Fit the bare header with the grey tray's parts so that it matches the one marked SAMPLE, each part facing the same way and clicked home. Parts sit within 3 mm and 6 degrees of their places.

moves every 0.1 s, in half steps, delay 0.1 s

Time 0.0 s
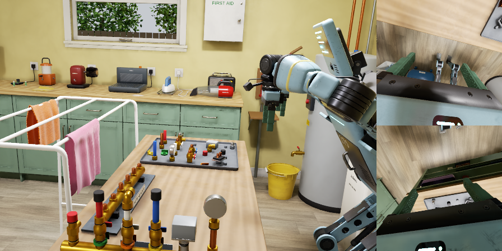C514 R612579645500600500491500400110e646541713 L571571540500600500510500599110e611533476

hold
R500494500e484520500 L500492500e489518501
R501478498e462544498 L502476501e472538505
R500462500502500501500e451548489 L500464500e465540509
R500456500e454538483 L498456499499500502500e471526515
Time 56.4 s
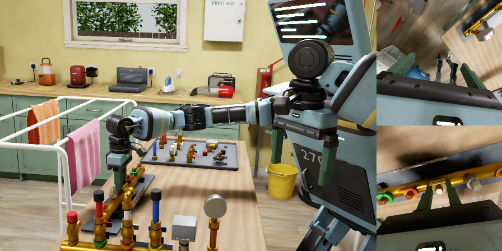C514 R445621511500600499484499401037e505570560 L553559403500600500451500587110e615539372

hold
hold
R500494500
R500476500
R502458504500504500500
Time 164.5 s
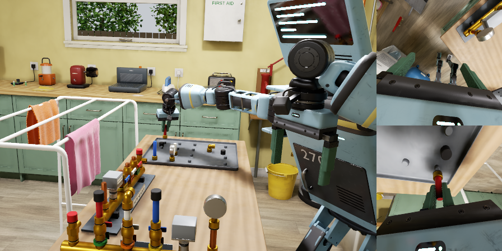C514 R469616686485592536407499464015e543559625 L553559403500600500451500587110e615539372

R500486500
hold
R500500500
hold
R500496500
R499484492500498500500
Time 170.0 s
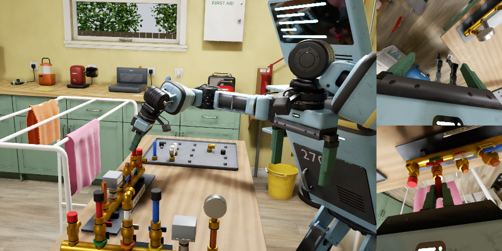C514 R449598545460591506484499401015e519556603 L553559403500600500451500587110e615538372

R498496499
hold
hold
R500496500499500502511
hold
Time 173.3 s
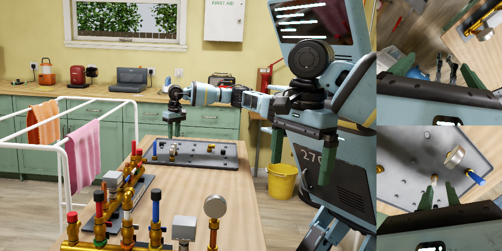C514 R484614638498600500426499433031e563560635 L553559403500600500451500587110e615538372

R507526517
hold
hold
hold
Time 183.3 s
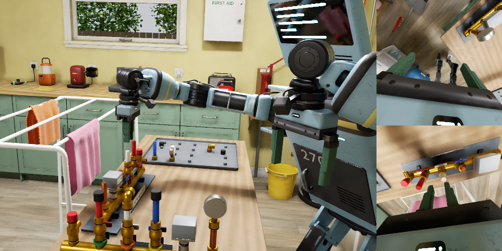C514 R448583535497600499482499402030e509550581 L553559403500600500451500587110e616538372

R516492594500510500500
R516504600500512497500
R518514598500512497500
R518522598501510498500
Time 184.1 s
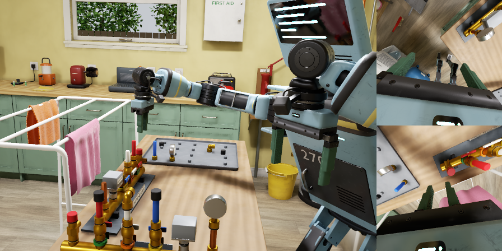C514 R455589578498600499467498406030e524555609 L553559403500600500451500587110e616538372

R516536594500510500500
R516536594500510500500
R516538594501510498500
R516542594501510498500
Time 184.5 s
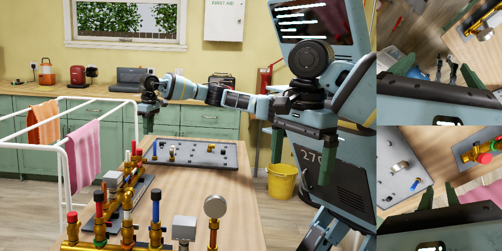C514 R459597599498600499459499409030e533557618 L553559403500600500451500587110e616538372

R514542590500510500500
R514538581500510500500
R511534569500508500500
R509530550500504500500
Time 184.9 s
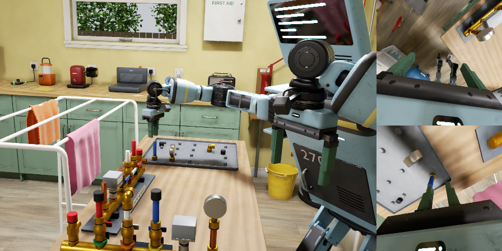C514 R462606617499600499453499412030e539557623 L553559403500600500451500587110e616538372

R505522531500502500500
R502510513
hold
hold
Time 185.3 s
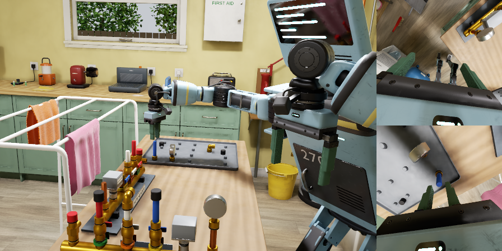C514 R462609621499600499452499412030e540557624 L553559403500600500451500587110e616538372

R499516502
R499534502502502501500
R500548500
R500556500500500500500
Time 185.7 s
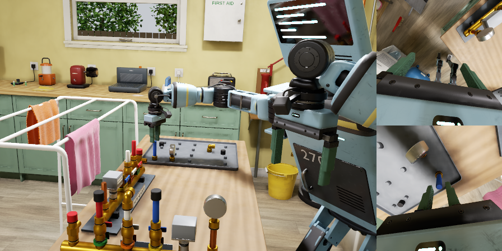C514 R462616621498600500451499413030e540558624 L553559403500600500451500587110e615538372

R500556500
R500554500
R500544500
R500532500
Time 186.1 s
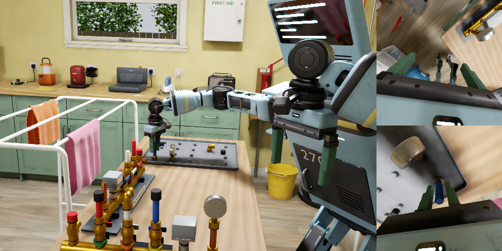C514 R462627621499600500452499413030e539559623 L553559403500600500451500587110e615538372

R500518500
R500508500
hold
hold
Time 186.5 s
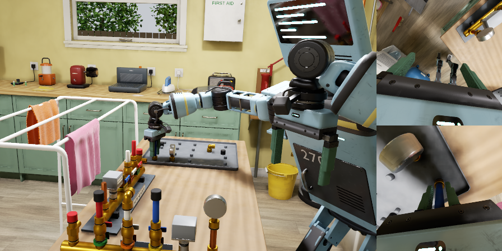C514 R462630621498600500452499413030e539560623 L553559403500600500451500587110e615538372

R500500500500500500477
hold
hold
hold
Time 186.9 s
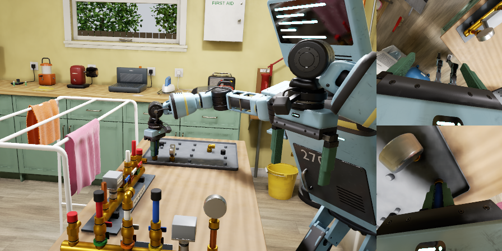C514 R462630621498600500452499413015e539560623 L553559403500600500451500587110e615538372

R500498500
R500490500
R500478500
R500462500
R500454500
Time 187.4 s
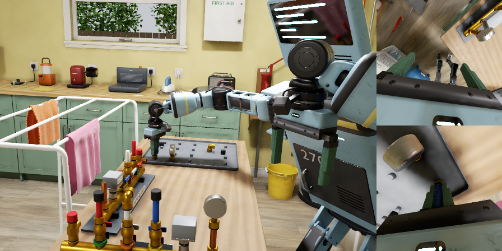C514 R462626621498600500452499412015e540559623 L553559403500600500451500587110e615538372

R500460500
R500472500
R500486500
hold
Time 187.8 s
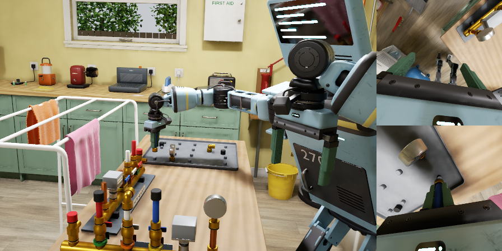C514 R462619621498600500452499412015e540558624 L553559403500600500451500587110e615538372

hold
R500480500
R498458496
R497438482
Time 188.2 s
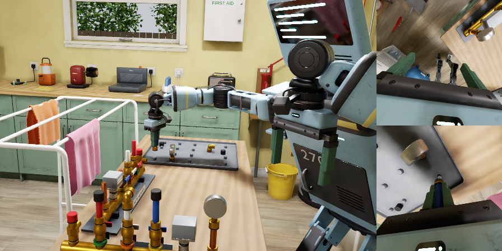C514 R462616621498600500452499412015e540558624 L553559403500600500451500587110e615538372

R494426465500498500500
R491424447501494498500
R489430431500492497500
R486440422500494500500
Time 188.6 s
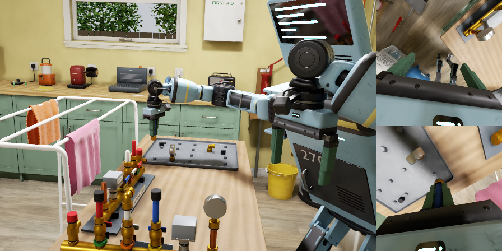C514 R461600612499600500454499411015e536557621 L553559403500600500451500587110e615538372

R485446417500494500500
R486452413500492500500
R486456410500492500500
R486462407500492500500
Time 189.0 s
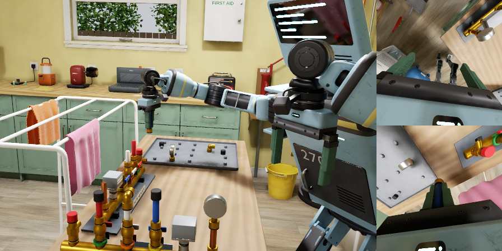C514 R458588593499600500459499409015e528556614 L553559403500600500451500587110e615538372

R484466406498490499500e457484455
R484470406498490499500e457482449
R484470403500492500500e460492443
R484478403500492500500e459492440
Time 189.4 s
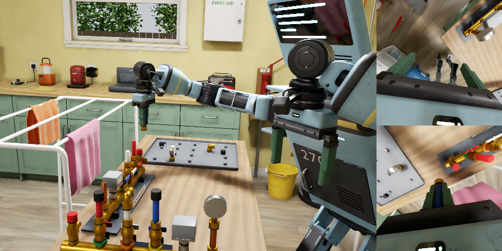C514 R454581573499600499466499406015e519554602 L553559403500600500451500587110e615538372

R484482403500490500500e464480441
R485486402500490500500e469474441
R484488400499492502500e471474440
R484494400499492502500e473480434
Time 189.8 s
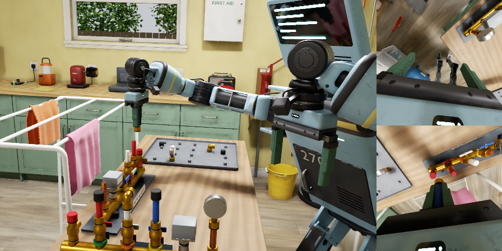C514 R451577551499600499472499404015e511549588 L553559403500600500451500587110e615538372

R482502402500490500500e474488427
R482512402500490500500e477494424
R484520403500492500500
R486534410499492502500
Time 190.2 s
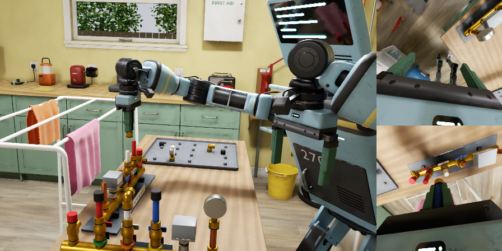C514 R447578529500600499479499402015e506547571 L553559403500600500451500587110e615538372

R486548419500492503500
R490560438502494501500
R494564458500496500500
R496558478
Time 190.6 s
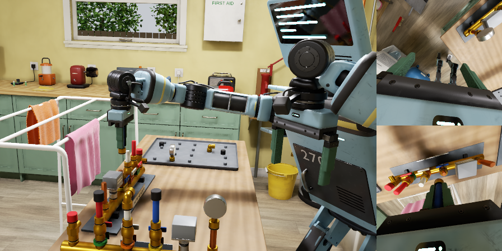C514 R445589513499600500484500401015e504552560 L553559403500600500451500587110e615538372

R497544492
R500522497
hold
R502500501
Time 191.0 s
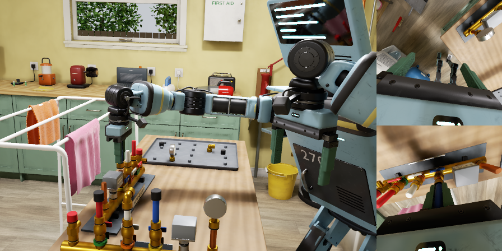C514 R445597511499600499484499401015e504554559 L553559403500600500451500587110e615538372

hold
hold
R500504500
R500508500499500502500
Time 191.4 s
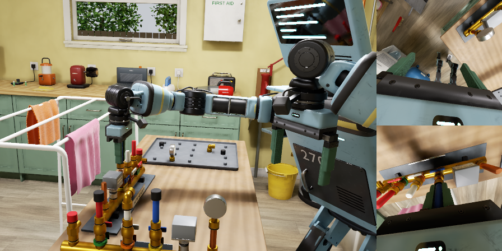C514 R445597511499600499484499401015e504555560 L553559403500600500451500587110e615538372

R500512500
R500514500
R500518500
R500520500
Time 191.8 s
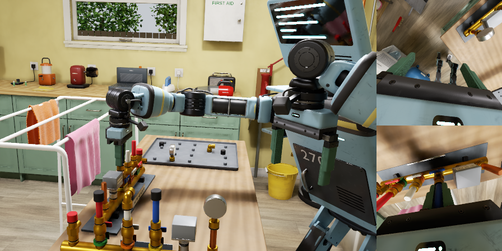C514 R445600511499600499484498401015e504556561 L553559403500600500451500587110e615538372

R500522500
R500522500
R500524500
R500528500
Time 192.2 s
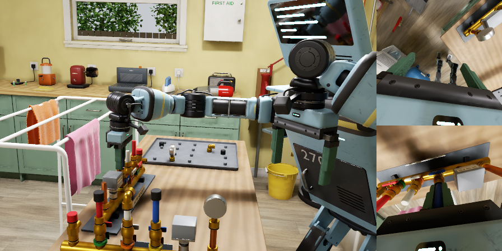C514 R445603511498600498484498401015e504557561 L554559403500600500451500587110e615538372

hold
hold
R498516499
R498508499
R498502499
